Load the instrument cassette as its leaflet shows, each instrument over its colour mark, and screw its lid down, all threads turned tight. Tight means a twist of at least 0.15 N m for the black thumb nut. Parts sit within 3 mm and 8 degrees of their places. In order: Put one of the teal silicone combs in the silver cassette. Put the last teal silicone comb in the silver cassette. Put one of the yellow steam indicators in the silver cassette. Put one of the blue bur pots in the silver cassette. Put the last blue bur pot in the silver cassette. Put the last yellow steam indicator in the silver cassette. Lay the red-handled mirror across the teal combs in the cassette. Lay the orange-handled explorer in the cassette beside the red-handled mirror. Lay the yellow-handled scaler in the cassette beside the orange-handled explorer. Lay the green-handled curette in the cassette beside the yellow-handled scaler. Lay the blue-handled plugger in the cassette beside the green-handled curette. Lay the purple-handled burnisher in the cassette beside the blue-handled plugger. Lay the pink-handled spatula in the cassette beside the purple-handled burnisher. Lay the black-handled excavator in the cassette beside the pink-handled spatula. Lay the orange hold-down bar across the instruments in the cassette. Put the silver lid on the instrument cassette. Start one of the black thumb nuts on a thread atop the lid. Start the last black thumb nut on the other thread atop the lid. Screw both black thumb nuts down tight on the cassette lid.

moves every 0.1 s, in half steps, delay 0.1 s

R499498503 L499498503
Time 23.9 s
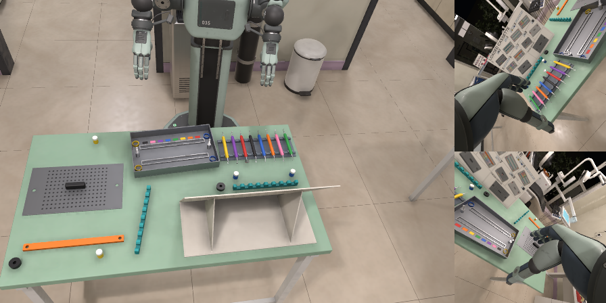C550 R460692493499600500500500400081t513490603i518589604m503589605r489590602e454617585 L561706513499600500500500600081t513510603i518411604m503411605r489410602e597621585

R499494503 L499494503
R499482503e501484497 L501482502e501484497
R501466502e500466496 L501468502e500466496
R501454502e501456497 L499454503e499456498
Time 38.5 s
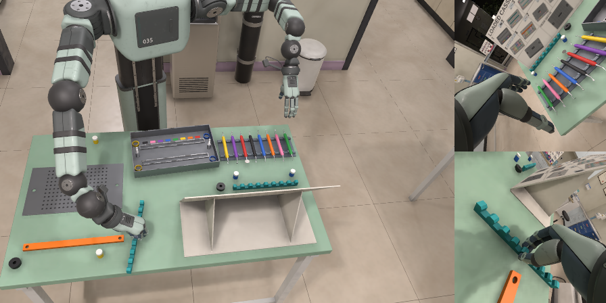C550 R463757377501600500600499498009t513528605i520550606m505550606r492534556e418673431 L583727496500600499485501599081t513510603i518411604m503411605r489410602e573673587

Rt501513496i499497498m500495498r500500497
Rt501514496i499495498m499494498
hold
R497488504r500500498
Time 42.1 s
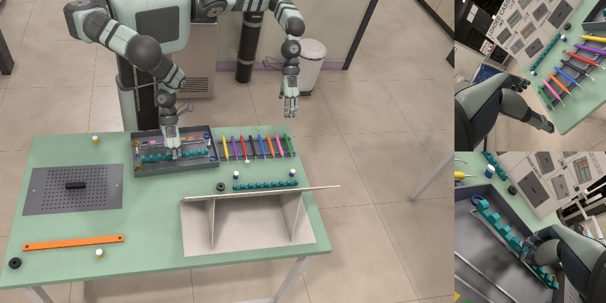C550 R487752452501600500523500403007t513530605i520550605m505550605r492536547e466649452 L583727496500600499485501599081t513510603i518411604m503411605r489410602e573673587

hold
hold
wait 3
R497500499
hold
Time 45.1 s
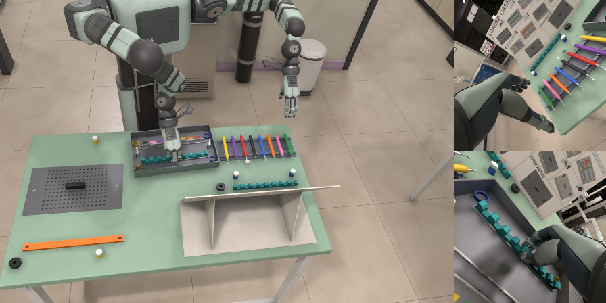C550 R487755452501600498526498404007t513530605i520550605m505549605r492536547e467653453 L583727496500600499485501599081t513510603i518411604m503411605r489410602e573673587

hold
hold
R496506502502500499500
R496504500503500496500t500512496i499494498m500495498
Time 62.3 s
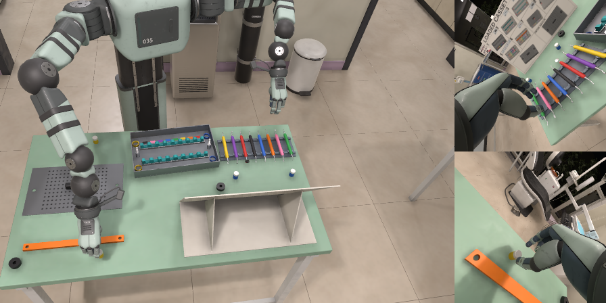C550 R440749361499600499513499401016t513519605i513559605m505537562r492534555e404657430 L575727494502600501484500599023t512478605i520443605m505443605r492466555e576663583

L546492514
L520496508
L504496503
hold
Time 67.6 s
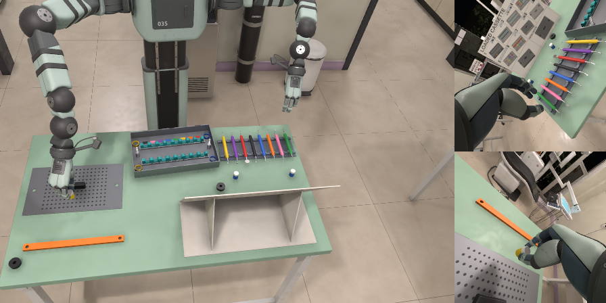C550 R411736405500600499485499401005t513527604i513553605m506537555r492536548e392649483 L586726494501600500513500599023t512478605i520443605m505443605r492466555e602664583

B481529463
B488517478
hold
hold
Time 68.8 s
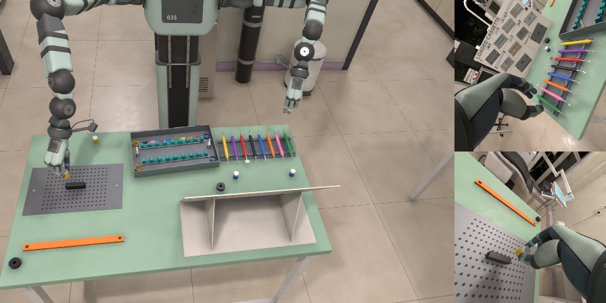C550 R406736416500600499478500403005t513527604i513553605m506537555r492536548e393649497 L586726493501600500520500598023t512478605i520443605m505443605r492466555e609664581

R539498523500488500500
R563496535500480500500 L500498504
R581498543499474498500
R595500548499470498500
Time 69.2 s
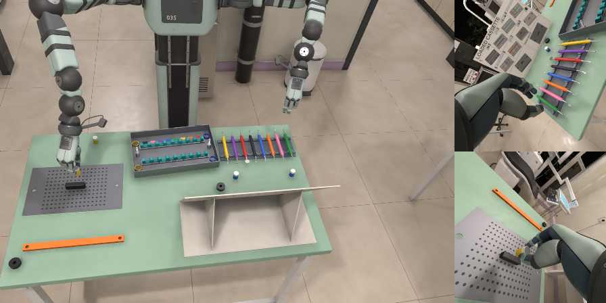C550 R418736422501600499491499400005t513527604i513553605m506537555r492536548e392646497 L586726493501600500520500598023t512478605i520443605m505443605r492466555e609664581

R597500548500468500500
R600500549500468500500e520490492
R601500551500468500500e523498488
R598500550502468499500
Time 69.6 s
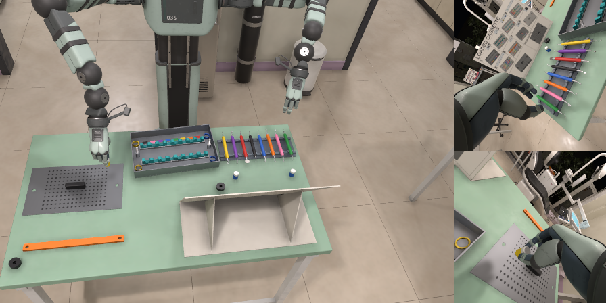C550 R437737431500600499512499401005t513527604i513553605m506537555r492536548e395644496 L586726493501600500520500598023t512478605i520443605m505443605r492466555e609664581

R592506547502470499500
R571522537500476500500
R547538525499484498500
R521542514
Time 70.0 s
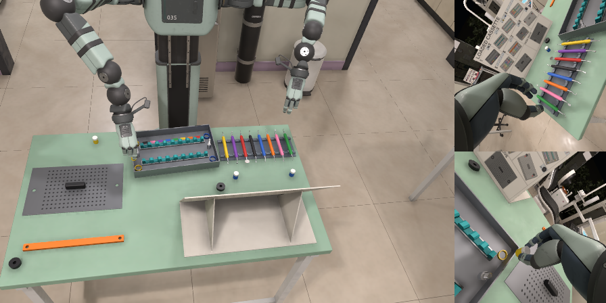C550 R455740440500600500531500405005t513527604i513553605m506537555r492536548e402644493 L586726493501600500520500598023t512478605i520443605m505443605r492466555e609664581

R503538505
R496526502500498500500
R498512501
hold
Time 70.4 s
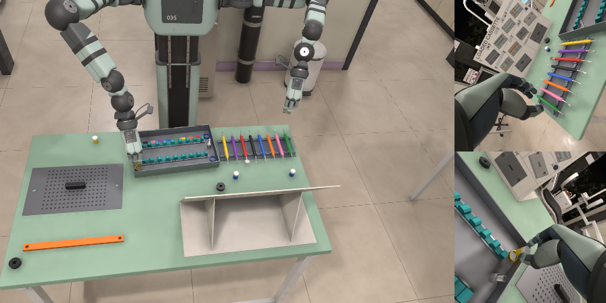C550 R456747440500600500534499406005t513527604i513553605m506537555r492536548e404649491 L586726493502600500520500598023t512478605i520443605m505443605r492466555e609664581

hold
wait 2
R496500502
hold
R496504502
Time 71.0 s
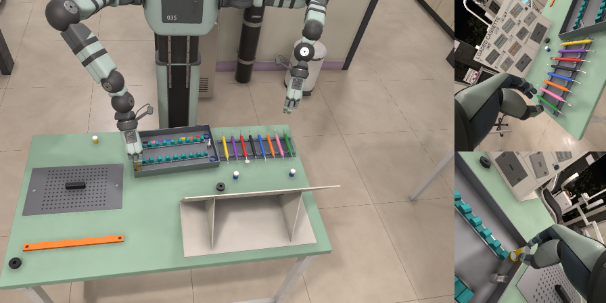C550 R457748440500600500534499406005t513527604i513553605m506537555r492536548e405650491 L586726493501600500520500598023t512478605i520443605m505443605r492466555e609664581

R496508500497500499500
R494510501
R494510501
R495510503498502501500
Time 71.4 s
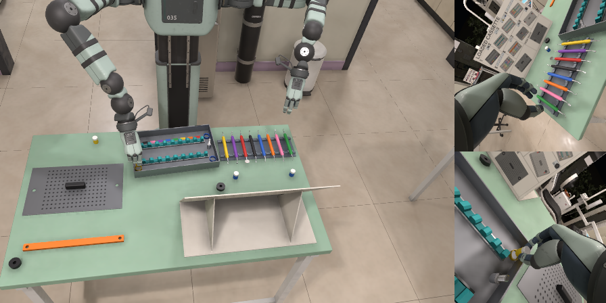C550 R456749440501600499534498406005t513527604i513553605m506537555r492536548e404651490 L586726493501600500520500598023t512478605i520443605m505443605r492466555e609664581

R496510502
R499510503
R498510501
R498512501
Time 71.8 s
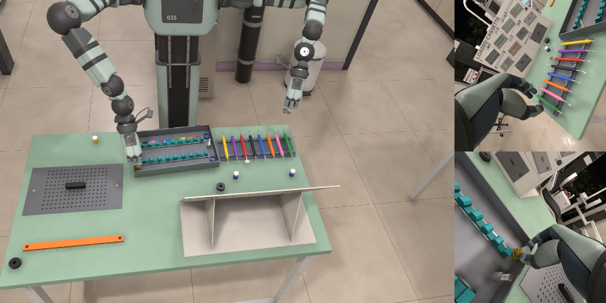C550 R456752440500600498533498406005t513527604i513553605m506537555r492536548e405653490 L586726493501600500520500598023t512478605i520443605m505443605r492466555e609664581

R499512503
R497510504
R498504501
hold
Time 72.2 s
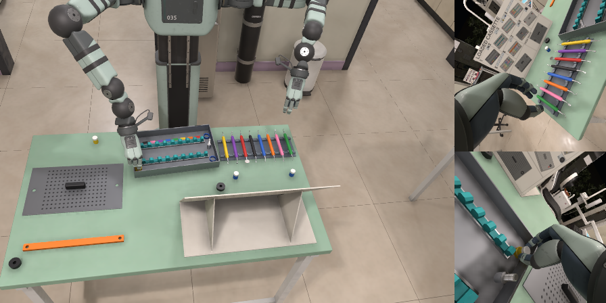C550 R456754440500600498533498406005t513527604i513553605m506537555r492536548e406654490 L586726493501600500520500598023t512478605i520443605m505443605r492466555e609664581

hold
hold
Lt501503500i500496501m500503499
Lt500512501i498486502m499513490
Lt500523501i495476501m499521474
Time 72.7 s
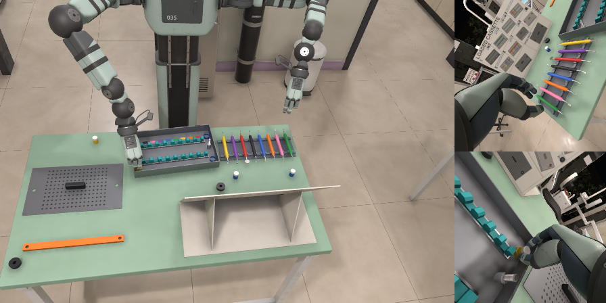C550 R456754440500600498533498406005t513527604i513553605m506537555r492536548e406654489 L586726493501600500520500598025t512480605i520441606m505444604r492466555e609664581

Lt500528499i496474498m500516468
Lt501522497i495481496m501508472
Lm501501482
hold
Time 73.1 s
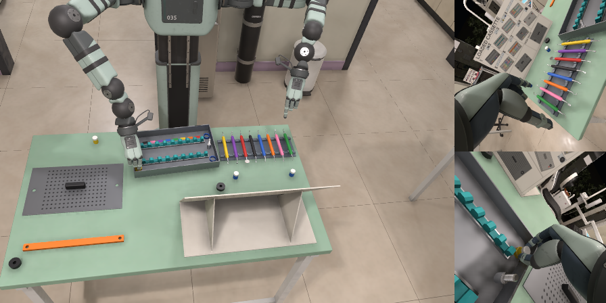C550 R456754440500600498533498406005t513527604i513553605m506537555r492536548e406654490 L586726493501600500520500598056t513508604i515414605m505463570r492466555e609664581

Li499497499m500500495
hold
hold
Rt501504499i501495499 L500504487500502500500t500492501i500504501
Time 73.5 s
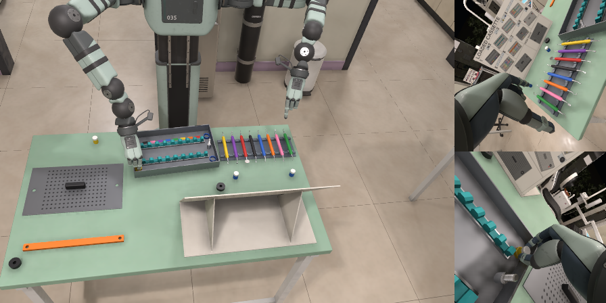C550 R456754440500600498533498406005t513527604i513553605m506537555r492536548e406654490 L586726493501600500520500598061t513511603i513411604m505463563r492466555e609664581

Rt500501500i500499500 L503510467500504500500t500489501i500508501
Rt500499500i500501500 L506518447500506500500t500486501i500510501
L508522433500508500500t499488500i499510500
Rt500499500i500501500 L510526420500508500500t499488500i499510500
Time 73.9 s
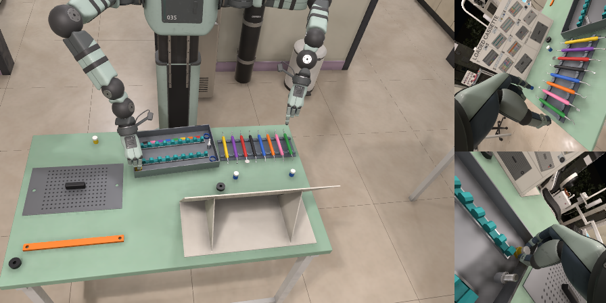C550 R456754440500600498533498406007t513526605i513555606m506537555r492536548e406654489 L588729484501600500524500597044t513499604i513421605m505463562r492466555e610662573

Rt500499500i500501500 L511528413500508500500t500488500i500511500
Rt500496500i500503500 L512530410500510500500t500488500i500511500
R496494502t500497500 L512530410498510501500t500490500i500511500
R497480504t500497500m500500502r500499502 L510532411498510501500t500501500i500502500
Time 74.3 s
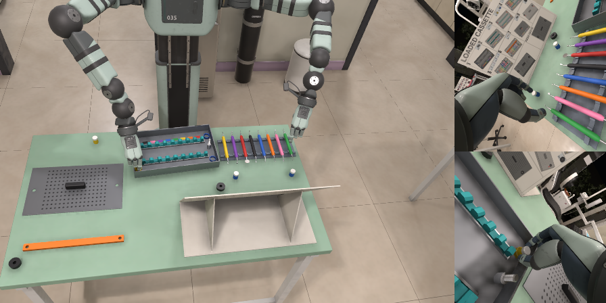C550 R456754440500600498533498406011t513523605i513557606m505537555r492536548e406654490 L591736463501600500531499595022t513483604i512435605m505463562r492466555e606660549

R496462505i499500500m500500505r500499504 L510534416500510500500t501496499i501506499m500500498r500500499
R489442508500498500500m500500505r500498505e474464516 L510538429499508498500t500501500i500502500m501500500r500500501
R473432514i500499500m500500505r500499505e457462525 L508540446499506498500t500497500i500504500m500500501
R445440529500496500500m500499503e436464538 L502538470i500502500m500500501r500500501
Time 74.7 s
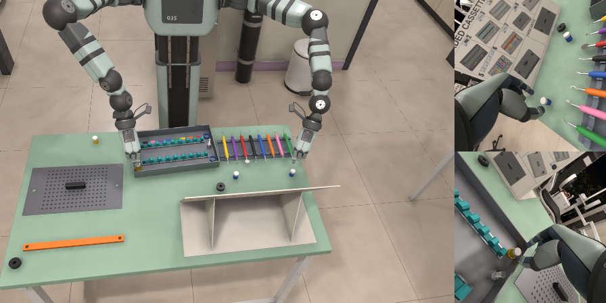C550 R454745441500600498533498406012t513522605i512558606m506537559r492534552e403649491 L594744448501600501537499593019t513482604i513439605m506463562r492466555e599663534

R423454543502494499500m500500502r500500502 L498530488498500501500t500500501i500500501
R410466547502492499500m500500501 L499518498t500500501i500501500
R408474548500492500500 L499506503t500495499i500505499m500500499r500500499
R408478548500492500500 L499502503t500498500i500501500m499500500r500501500
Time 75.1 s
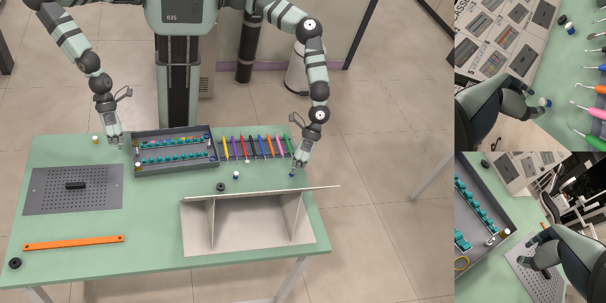C550 R435735451501600498538498408012t513522605i513557606m506536562r492534555e381642507 L594749445501600500538500593016t513481605i513441605m505463562r492466556e594668528

R408476548503492501500 Lm500500501
R408476548503494501500m500500501 Lm500500501
R410476547501494502500e425550611 Lt500501500
R417478544501494502500e435580613 Lr500499500
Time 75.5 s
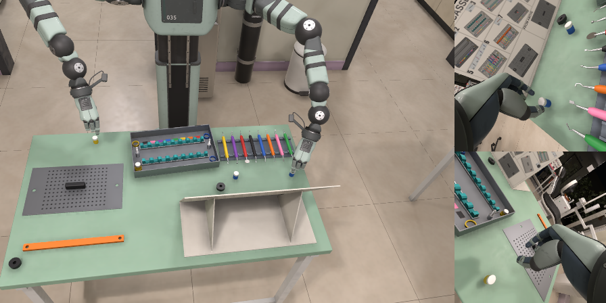C550 R416730460500600498543498410012t513522605i513557606m506536562r492534555e363648530 L594750445501600500538500593016t513480605i513440606m505464563r492467556e594668528

R426480541502494499500
R442484532502494499500e478612575
R457490525e497576542
R470494516e499526521
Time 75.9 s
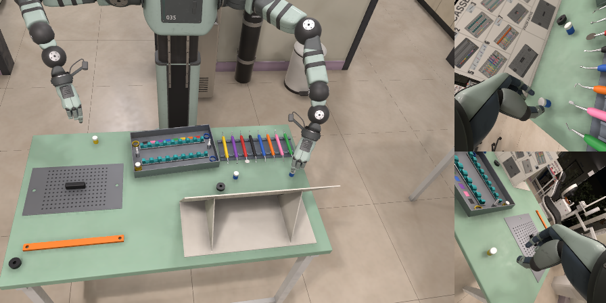C550 R404727467502600499547498412012t513522605i513557606m506536563r492534555e358668545 L594749445501600500537500593016t513480605i513440606m505464563r492466556e594668528

R489496506501500502500e499498503
Re500494496
hold
hold
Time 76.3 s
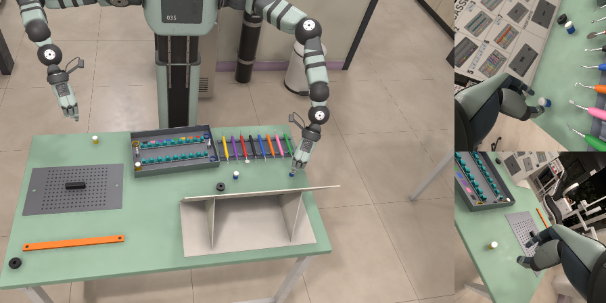C550 R402727468501600499547499412012t513522605i513557606m506536563r492534555e358672548 L594750445501600500537500593016t513481605i513440606m505464563r492466556e594668528

L499508503
L500520500500502500500
L500526500
L500524500
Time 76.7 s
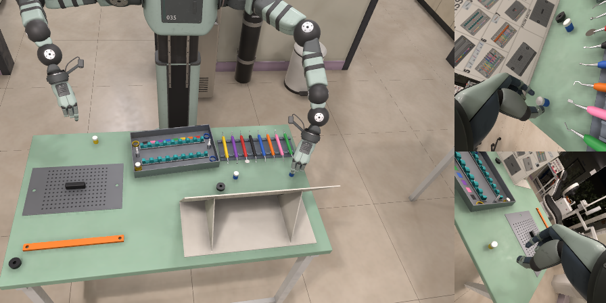C550 R402727468501600499547499412012t513522605i513557606m506536563r492534555e358672548 L594752445501600500538499592016t513481605i513440606m505464563r492466556e593669527

L501516502
L500510504
hold
L499500503
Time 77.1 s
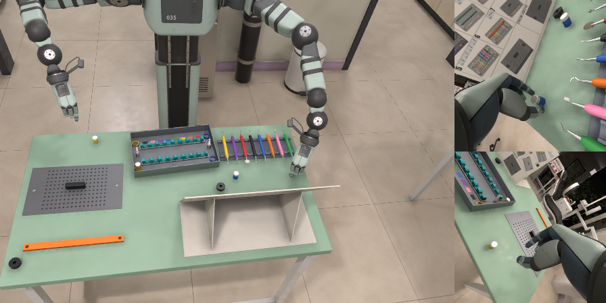C550 R402727468501600500547499412012t513522605i513557606m506536563r492534555e358672548 L594756445501600500538499592016t513481605i513440606m505464563r492466556e592672526

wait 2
Lt500498500i500503500
Lt500495500i500506500
Lt500495500
Lt500495500i500506500
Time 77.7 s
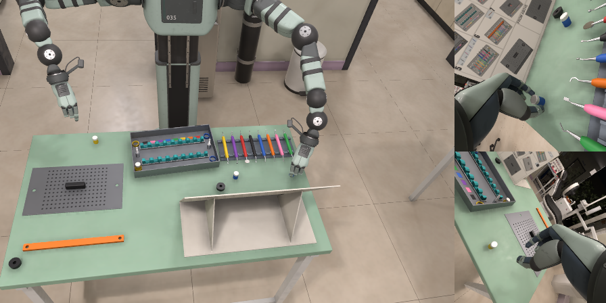C550 R402727468501600500547499412012t513522605i513557606m506536563r492534555e358672548 L594756445501600500538499592013t513479605i513443606m505464563r492466556e592672526

Lt500496500i500506500
Lt500495500i501506500
Lt500498499i500504499
Lt500493498i501507497m500500498r500500498
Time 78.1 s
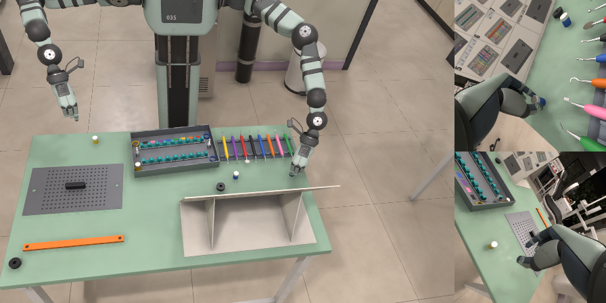C550 R402727468501600500547499412012t513522605i513557606m506536563r492534555e358672548 L594756445501600500538499592007t513475605i513448606m505463563r492466556e592672526

L501496502i501508497m500500497
L501480502t501490498i502509498r500500497
L499458503i501508498m500500497
L499434503m500500497r500500498e514468513
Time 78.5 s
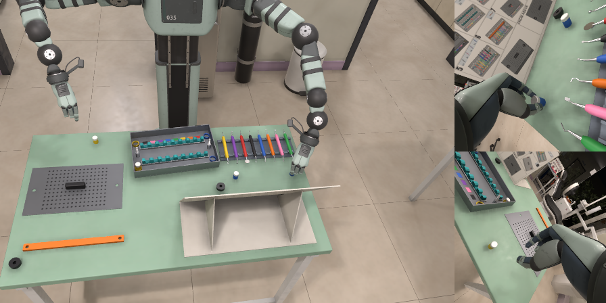C550 R402727468501600500547499412012t513522605i513557606m506536563r492534555e358672548 L594754444501600500538499592006t512475605i513449606m505463560r492466554e592671526

L497416504500498500500i501509497r500500498e517462516
L480410506500496500500
L460416510500492500500m500500497r500500498
L433440515500486500500
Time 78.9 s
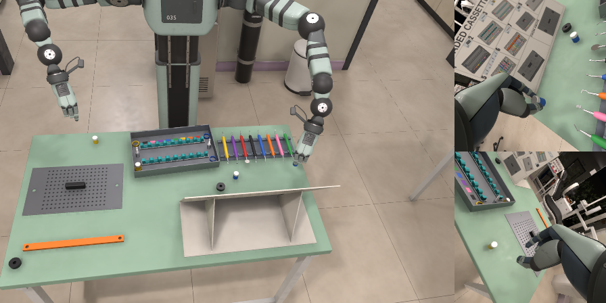C550 R402727468501600499547499412012t513522605i513557606m506536563r492534555e358672548 L592737445501600500536500593006t513475605i513449606m505463558r492466551e597660532

R499498503 L412466517500482500500r500500498
L398486517500480500500
L394496517500478500500
L394498517500478500500m500499499r500499499
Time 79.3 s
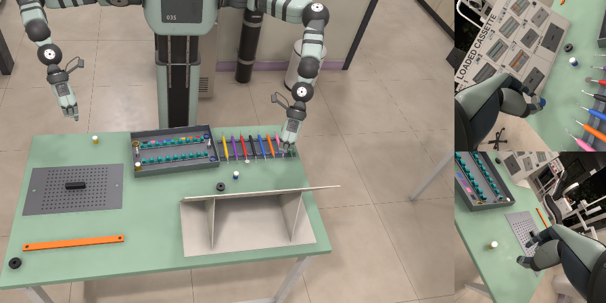C550 R402727468501600500547499412012t513522605i513557606m506536563r492534555e358672548 L575730447501600500525500597006t513475605i513449606m505463555r492466549e598657533

L395498519500478500500e474500464
L395500519500478500500e464502453
L395500519501478502500e453498445
L395500519501478502500e440494437
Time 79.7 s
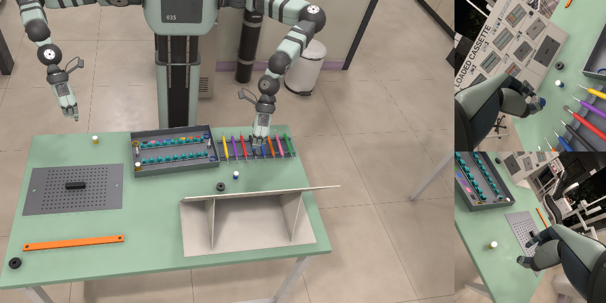C550 R402727468501600500547499412012t513522605i513557606m506536563r492534555e358672548 L552730451501600500509500600007t513475605i513449606m505462554r492465548e593657526

L397502518500478500500e428500431
L403518517500480500500
L415538515500482500500
L443556512500488500500
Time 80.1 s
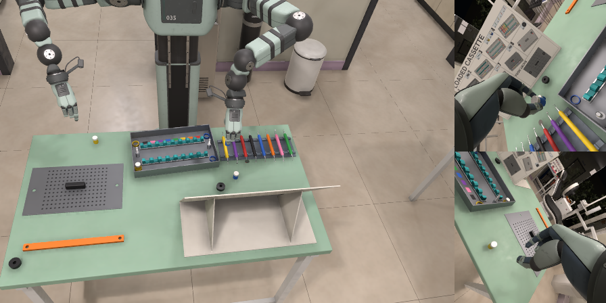C550 R402727468501600499547499412012t513522605i513557606m506536563r492534555e358672548 L528733454501600501491499600007t513475605i513449606m505462554r492465548e575658510

L471566509500492500500
L489560506
L499544503
L504524503
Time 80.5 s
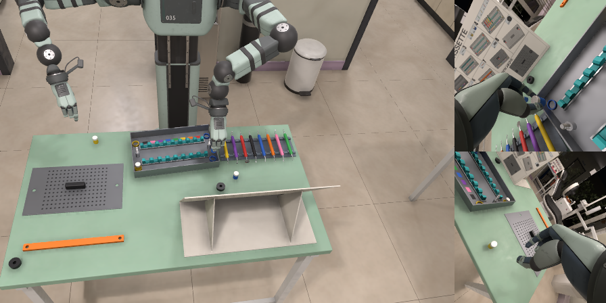C550 R402727468501600500547499412012t513522605i513557606m506536563r492534555e358672548 L522746455502600501486499599007t513475605i513449606m505462554r492465548e569665507

L502510504
hold
L501500502
hold
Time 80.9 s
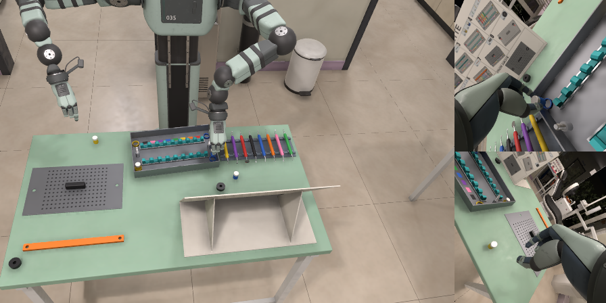C550 R402727468501600499547499412012t513522605i513557606m506536563r492534555e358672548 L522748455502600501486499599007t513475605i513449606m505462554r492465548e569665507

hold
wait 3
L504498503
hold
hold
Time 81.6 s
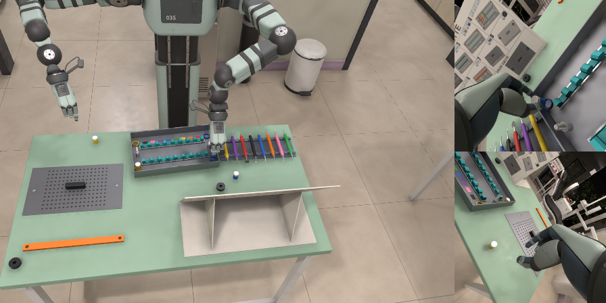C550 R402727468501600500547499412012t513522605i513557606m506536563r492534555e358672548 L522748455502600501486499599007t513475605i513449606m505462554r492465548e569665507

hold
L504500503
L504506503501500502500
L503510501
L503510501501500502500
L503510501501500502500
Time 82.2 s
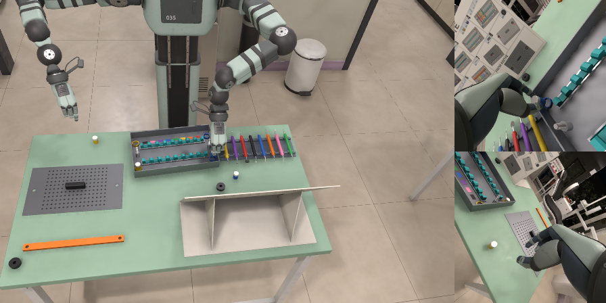C550 R402727468501600500547499412012t513522605i513557606m506536563r492534555e358672548 L523750455501600501486499599007t513475605i513449606m505462554r492465548e569666507

L504510503501500502500
L502510504e502516504
L501510502e498512501
L501510502e496510500
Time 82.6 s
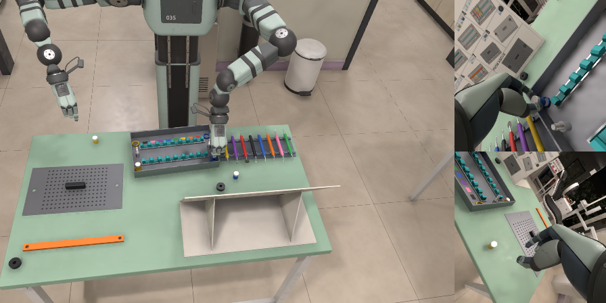C550 R402727468501600499547499412012t513522605i513557606m506536563r492534555e358672548 L523752455500600502486498599007t513475605i513449606m505462554r492465548e570668507

L501510502
L501510502
L502508504
hold
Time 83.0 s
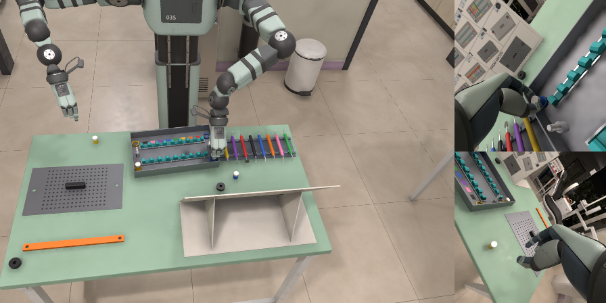C550 R402727468501600499547499412012t513522605i513557606m506536563r492534555e358672548 L523755455500600502486498599007t513475605i513449606m505462554r492465548e569670507

hold
Lt502491498i501507498
Lt501496499i501504499
Lt499500500i500501500
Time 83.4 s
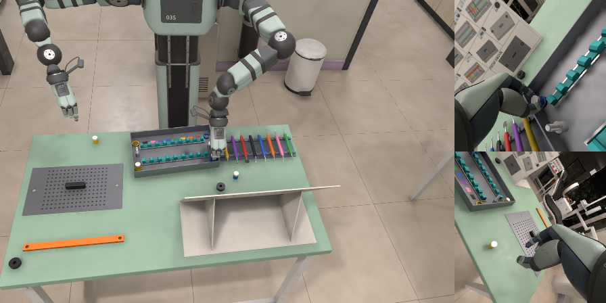C550 R402727468501600500547499412012t513522605i513557606m506536563r492534555e358672548 L523755455500600502486498599007t513474605i513449606m505462554r492465548e569670507

Lt499501500i500499500
hold
Lt500501500
Lt500502500i500499500
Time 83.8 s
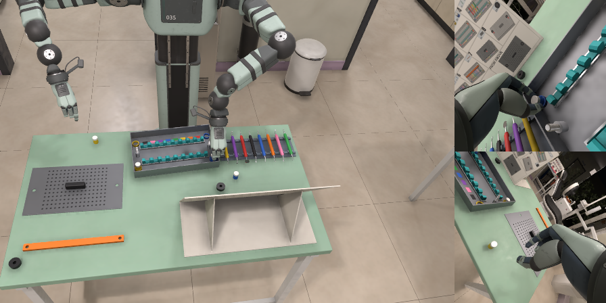C550 R402727468501600500547499412012t513522605i513557606m506536563r492534555e358672548 L523755455500600502486498599009t513476605i513447606m505462554r492465548e569670507

Lt500506499i499494499m500500501r500500501
Lt500504499m500499503r500501504
Lt500501500i500496500m500501505r500501505
Lt500499500i500499500r500501505
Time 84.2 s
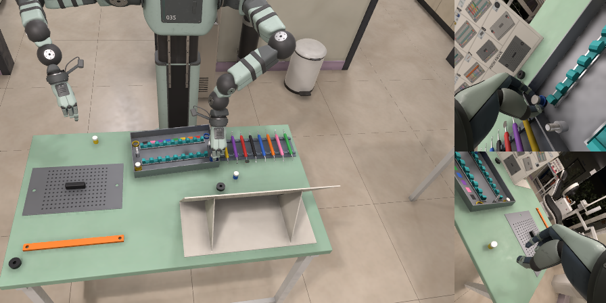C550 R402727468501600500547499412012t513522605i513557606m506536563r492534555e358672548 L523755455500600502486498599015t513480605i513443605m505462555r492465550e569670507

L501488502i500501500m500500502
L501472502m500500502r500500502
L507454496
L515440490r500500501
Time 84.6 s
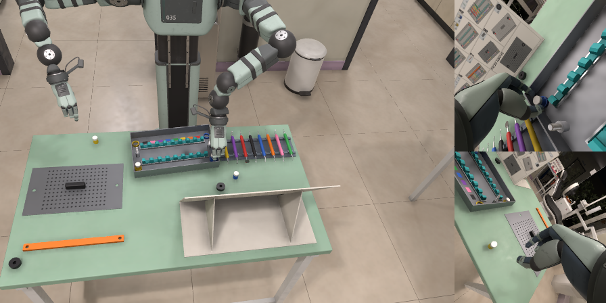C550 R402727468501600500547499412012t513522605i513557606m506536563r492534555e358672548 L523751455500600502486498599014t513479605i513442605m506463560r492466555e570667508

L527446479m500500502
L545466465
L561484452499500498500
L571494445e522504511
